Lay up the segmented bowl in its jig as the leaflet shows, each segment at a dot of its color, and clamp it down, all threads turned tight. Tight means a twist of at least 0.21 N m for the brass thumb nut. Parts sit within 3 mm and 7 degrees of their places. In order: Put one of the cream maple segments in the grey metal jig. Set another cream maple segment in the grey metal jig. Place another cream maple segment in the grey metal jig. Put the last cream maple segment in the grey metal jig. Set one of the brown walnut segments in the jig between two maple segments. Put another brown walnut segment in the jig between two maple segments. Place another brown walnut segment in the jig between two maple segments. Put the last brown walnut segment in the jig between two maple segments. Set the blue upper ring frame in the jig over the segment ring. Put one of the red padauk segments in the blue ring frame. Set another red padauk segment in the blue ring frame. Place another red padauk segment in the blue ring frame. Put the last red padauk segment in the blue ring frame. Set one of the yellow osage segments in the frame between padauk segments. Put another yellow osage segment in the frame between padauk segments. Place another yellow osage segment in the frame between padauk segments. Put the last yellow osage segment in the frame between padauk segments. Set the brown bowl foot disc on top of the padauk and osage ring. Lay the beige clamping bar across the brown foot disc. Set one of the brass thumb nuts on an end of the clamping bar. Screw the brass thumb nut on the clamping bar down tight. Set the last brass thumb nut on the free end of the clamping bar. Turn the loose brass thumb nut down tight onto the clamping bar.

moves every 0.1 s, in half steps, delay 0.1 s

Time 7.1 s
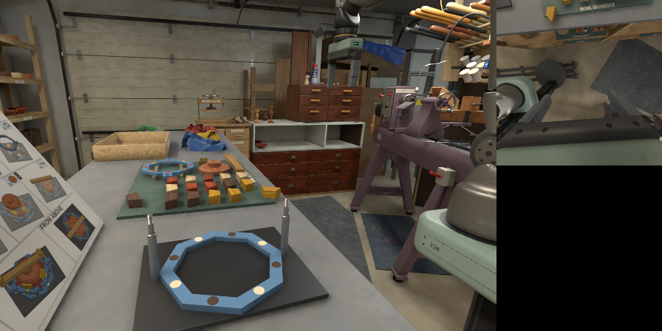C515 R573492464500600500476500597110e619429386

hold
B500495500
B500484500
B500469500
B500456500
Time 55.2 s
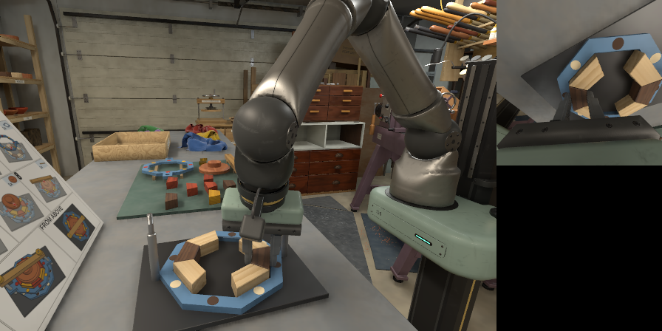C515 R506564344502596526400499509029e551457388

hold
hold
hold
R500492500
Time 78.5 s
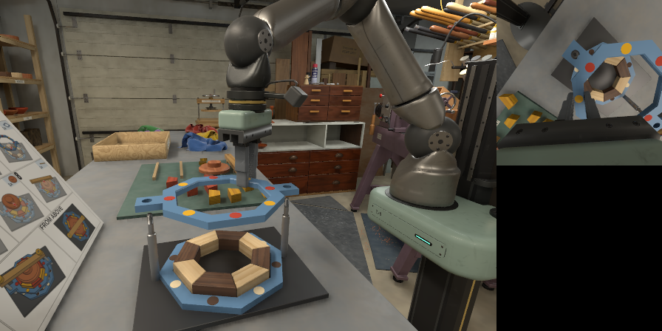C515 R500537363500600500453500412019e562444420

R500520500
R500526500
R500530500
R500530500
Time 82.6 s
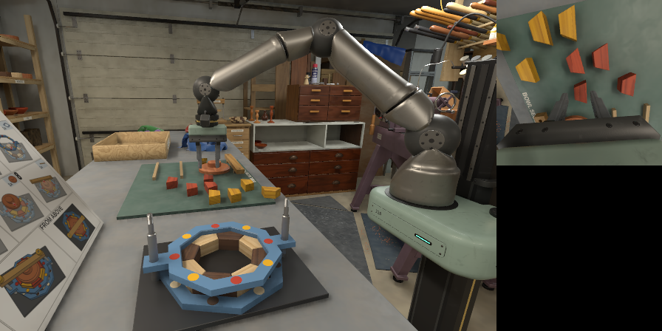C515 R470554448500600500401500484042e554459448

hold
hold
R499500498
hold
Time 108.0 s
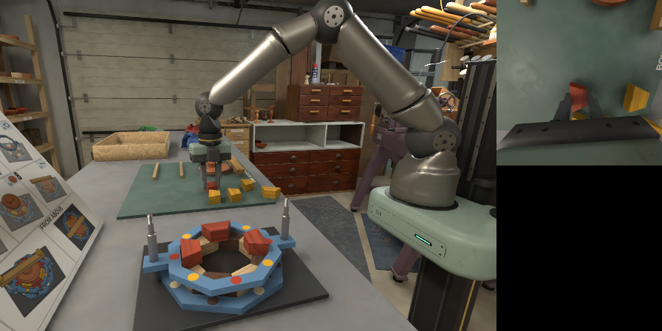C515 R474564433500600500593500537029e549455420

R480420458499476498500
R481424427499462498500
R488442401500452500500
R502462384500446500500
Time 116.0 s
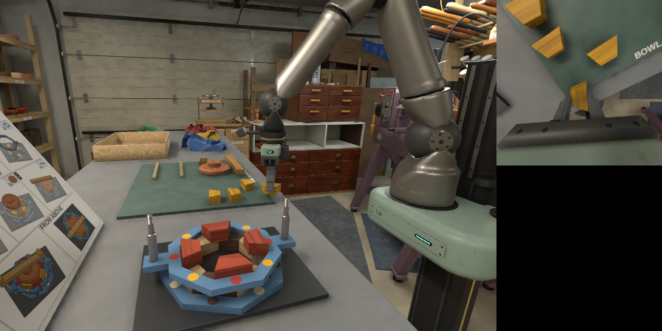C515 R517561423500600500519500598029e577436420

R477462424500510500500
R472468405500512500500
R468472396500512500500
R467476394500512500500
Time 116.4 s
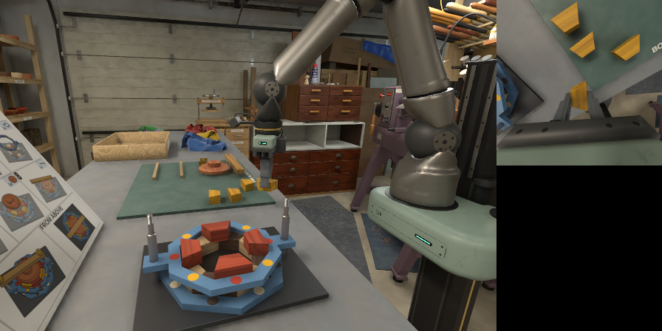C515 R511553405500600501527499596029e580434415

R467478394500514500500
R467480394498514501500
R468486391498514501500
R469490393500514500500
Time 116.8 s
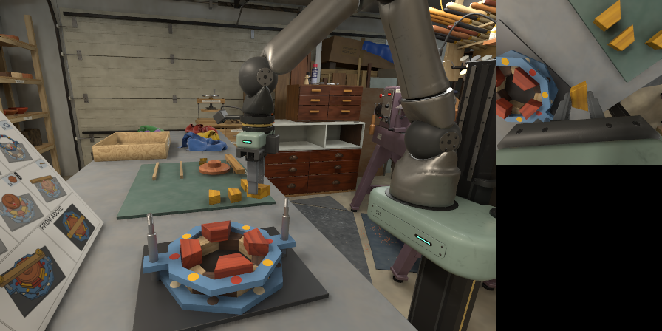C515 R504548382500600500537500593029e575437407

R470496399500512500500
R472504409498510501500
R481514436498508501500
R489518463
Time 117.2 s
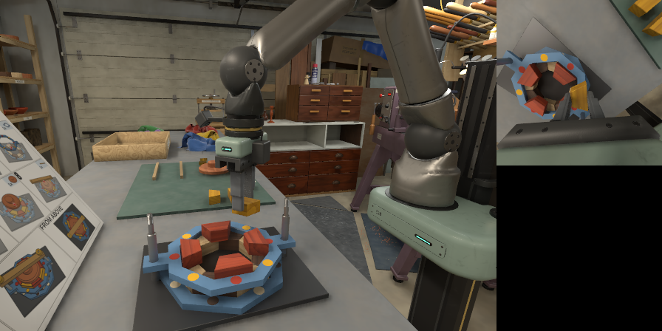C515 R498548360500600500545500589029e567442397

R495512485500502500500
hold
R500500500
hold
hold
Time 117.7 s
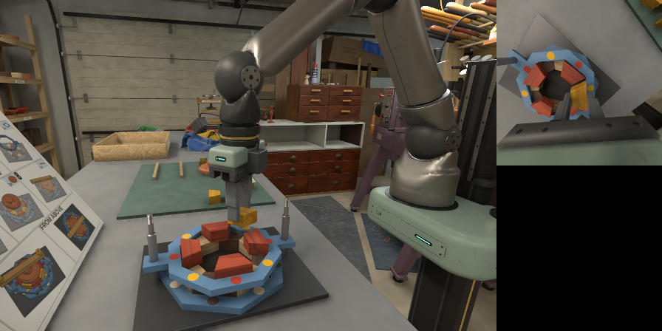C515 R497550357500600500547499589029e564444395

R501506502
R501510502
R499514503
R501516502
R500520500
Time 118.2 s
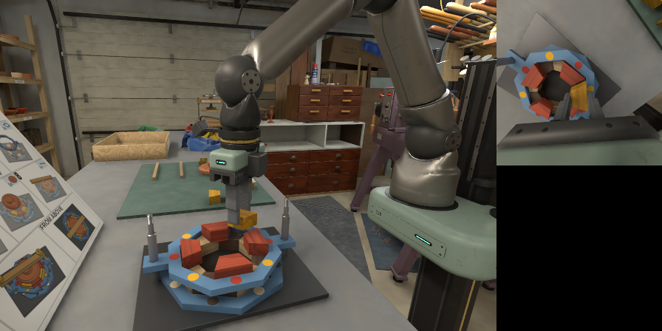C515 R497552358500600500546500589029e564445394

R500522500
R500520500
R502518499
R500514500
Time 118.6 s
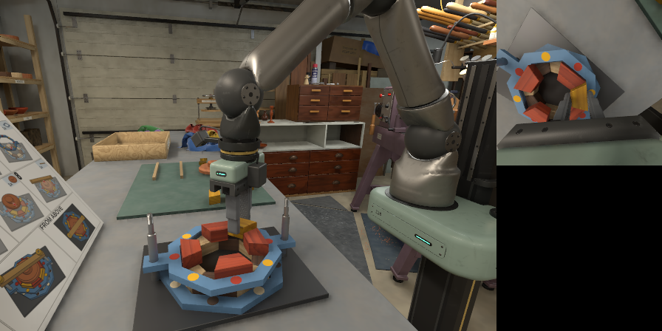C515 R497557358500600500546499589029e562446394

R500510500
R500504500
hold
hold
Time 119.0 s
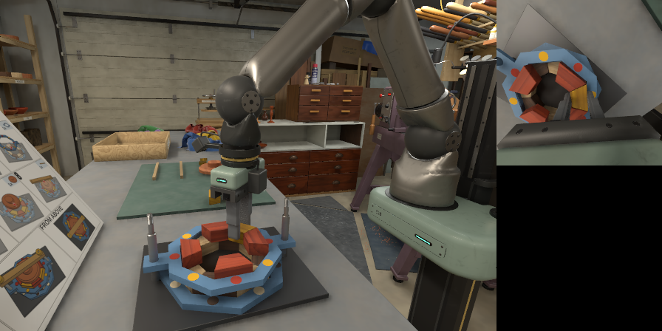C515 R497559358500600501546499589029e561447393

R500500500500500500513
hold
hold
hold
R500492500
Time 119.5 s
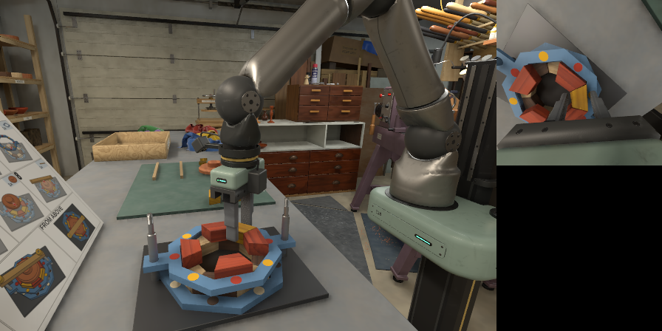C515 R497559358500600501546499589042e561447393

R500478500
R501468511500502500500
R501464530500508500500
R502468559500516500500
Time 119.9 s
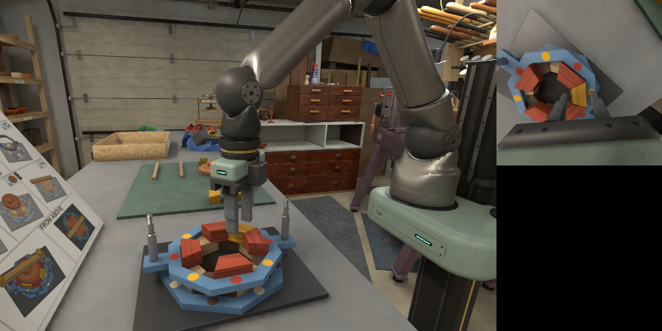C515 R497555358500600501547499588042e563445394

R504476587500526500500
R504484607500530500500
R505490613500532500500e522482545
R505496613500532500500
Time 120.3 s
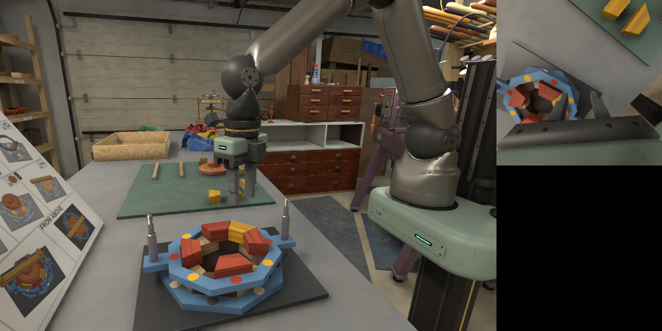C515 R498549373500600500559500580042e569440401

R505500613500532500500
R505502613500532500500
R504506615500532500500
R504508615502532499500
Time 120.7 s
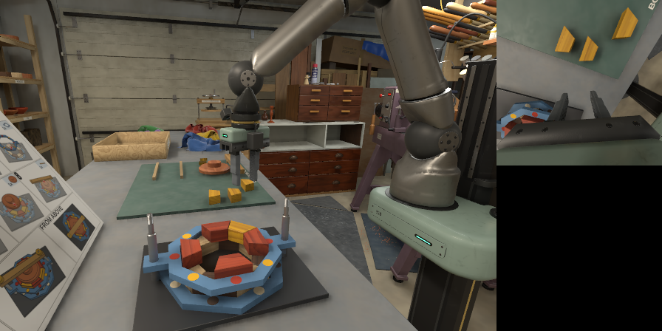C515 R499549401500600500579500561042e572438410

R505508613502532499500
R504512607500530500500
R504516600500528500500
R503520581500524500500
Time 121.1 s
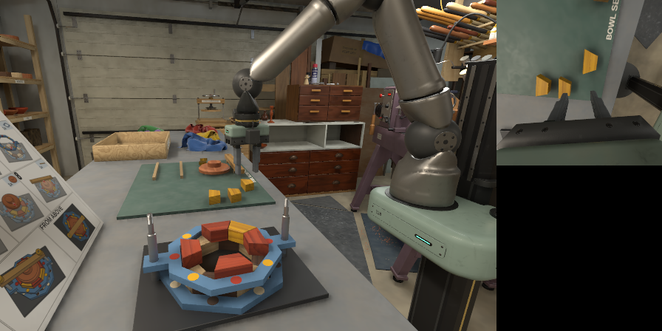C515 R500550424500600500590500543042e572438417

R503522552500516500500
R502516528
R501508511
hold
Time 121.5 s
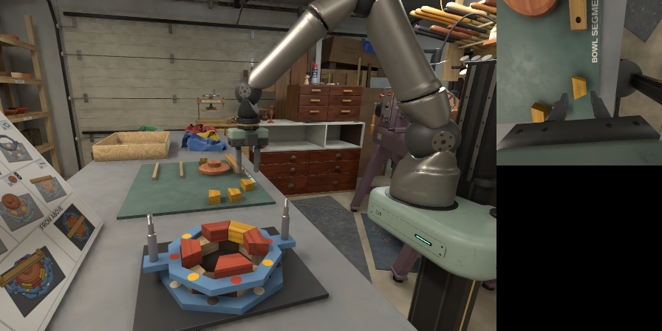C515 R501555439500600500596500528042e569440421

hold
hold
R500510500
R500522500
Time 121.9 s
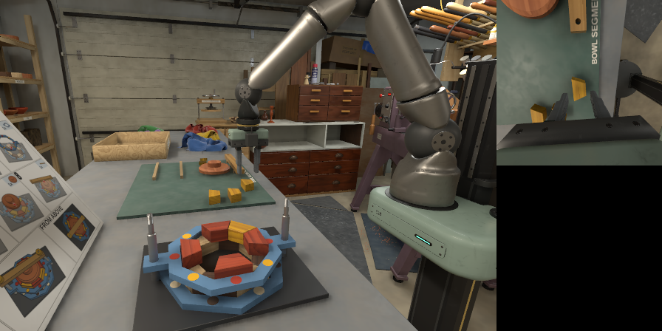C515 R501555440500600500596500528042e569440421

R500532500
R500534500
R500530500
R500522500
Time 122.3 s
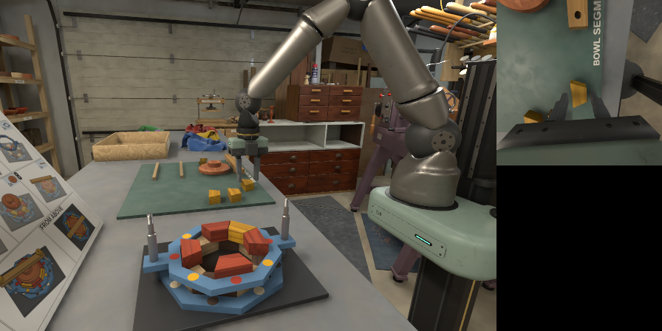C515 R501562440501600500596500529042e565442421

R500512500
R500506500
hold
hold
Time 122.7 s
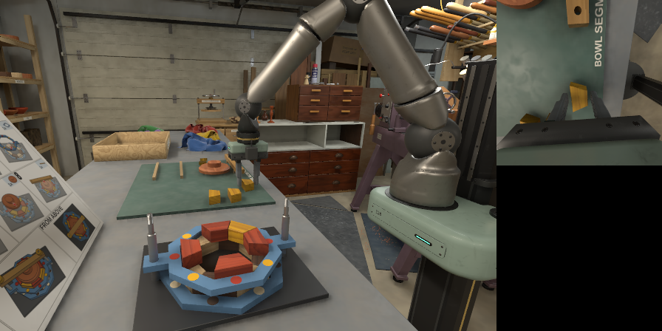C515 R501565440500600500596500529042e563444422

R500500500500500500476
hold
hold
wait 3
R501486497
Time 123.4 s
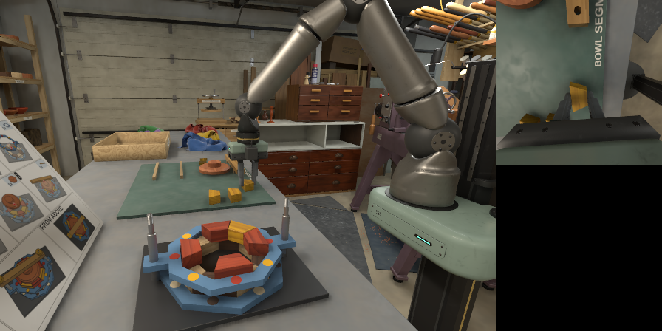C515 R501565440500600500596500528029e563444422

R501470493500496500500
R501464471500480500500
R499464443500462500500
R501468413500442500500
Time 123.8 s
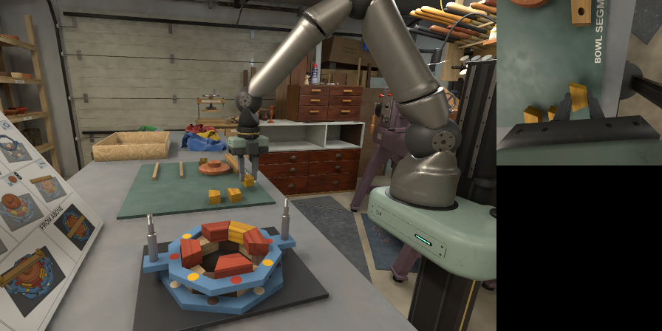C515 R501560437500600500594500535029e567441420

R503472394500428500500
R504476387500424500500
R502478384500422500500
R501482382500420500500e505496482
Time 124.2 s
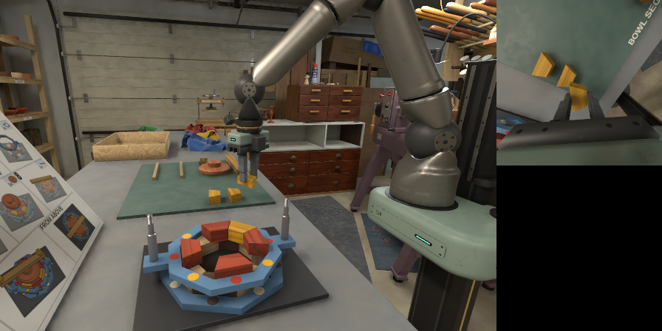C515 R501554418500600500570500571029e572438415

R501482382500420500500
R503484386499422498500
R502486384499422498500
R501488382498422501500
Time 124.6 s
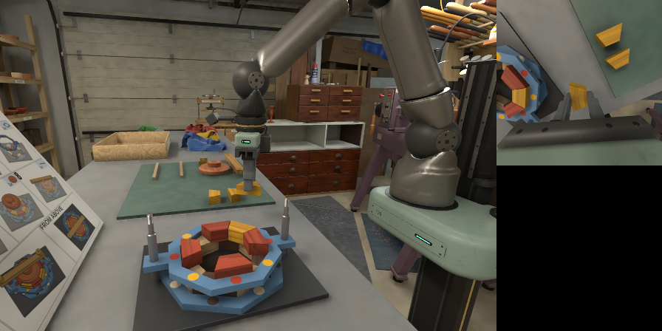C515 R502549389500600501509499600029e572438410

R502490384498422501500
R502492384500420500500
R502496384500420500500
R502502388500426500500
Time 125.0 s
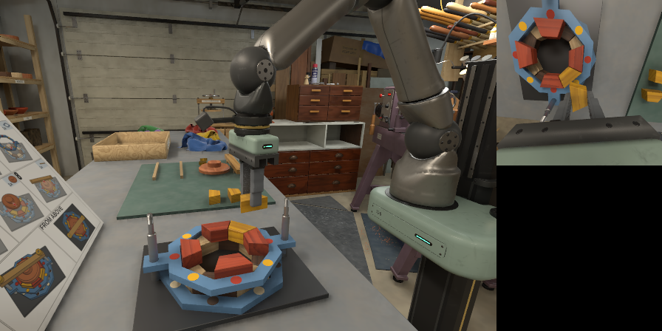C515 R502547363500600501450500586029e567441404

R502508402498434501500
R500514427498450501500
R501516455500470500500
R499512480500488500500
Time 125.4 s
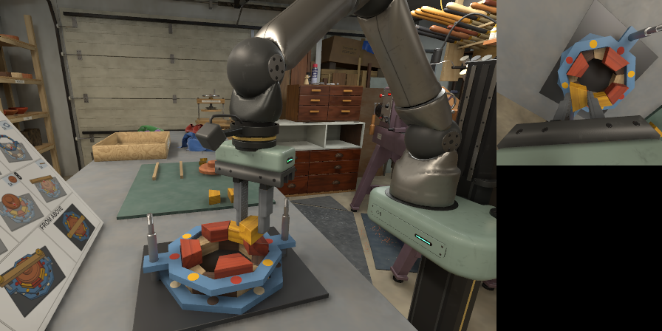C515 R502548342500600500414500551029e560447397

R500504496
R501498502498500501500
hold
R500500500
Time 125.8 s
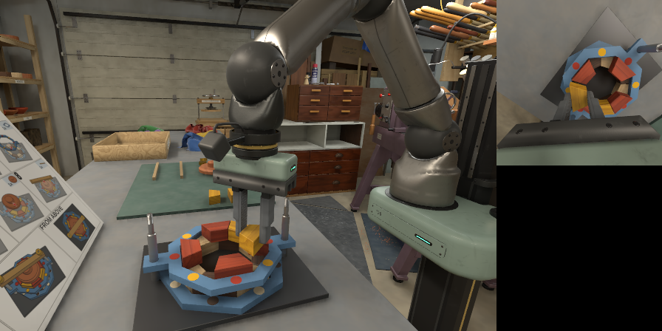C515 R502550339500600500412500547029e559448396

R500502500
R501506502502500499500
R501510502
R500514500
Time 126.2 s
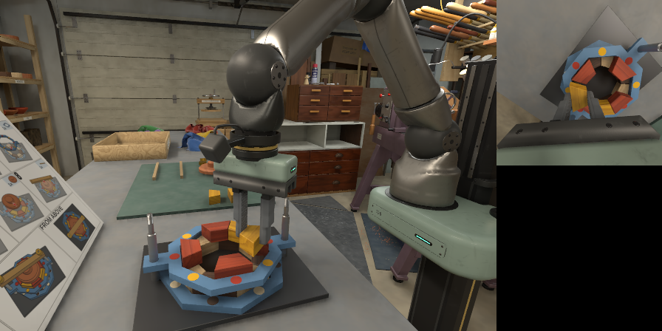C515 R503550339500600500411500547029e558448396

R501518502
R501520502
R500520500
R500520500
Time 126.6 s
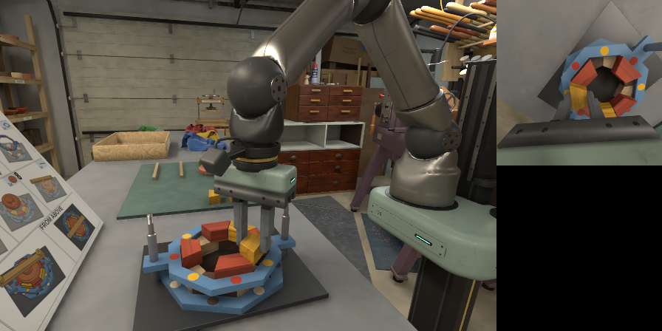C515 R503555339500600501411500546029e557449395

R498520501
R498514501
R500508500
R500504500
